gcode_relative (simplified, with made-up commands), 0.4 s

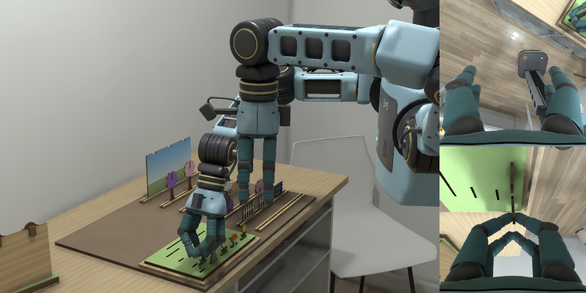R 499 59 77, 16 34 -93, -91 42 0, 0, tips 19 -5 130, 19 8 130, -19 5 130, -19 -5 130. L 363 306 335, 0 0 -100, 0 -100 0, 112, tips 19 66 131, 19 -66 131, -19 -66 131, -19 66 131. Base. Camera 324 1222 676, 10 -95 -30, -99 -11 -1

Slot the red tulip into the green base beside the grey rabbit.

T1 G91 G1 X1.5 Y-0.8 Z-2.4 A0.8 B2.3 C0.0 S0.0
